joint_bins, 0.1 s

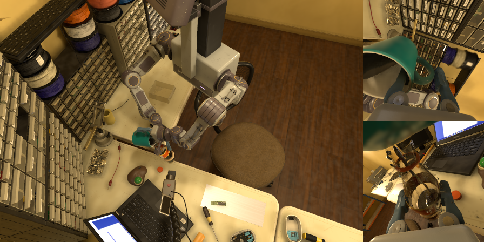R joints 77 5 31 88 -52 26 -72, 390 86 140, 50 84 -21, 74 -54 -39, 58. L joints 122 12 10 113 -55 21 16, 437 14 301, 51 -82 -26, 14 -22 97, 41. Torso joints 596. Base. Camera 683 548 1282, -36 -39 -85, -70 71 -2

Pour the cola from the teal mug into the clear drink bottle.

128 128 128 128 128 128 128 185 128 128 128 128 127 128 127 112 128 128 128 128
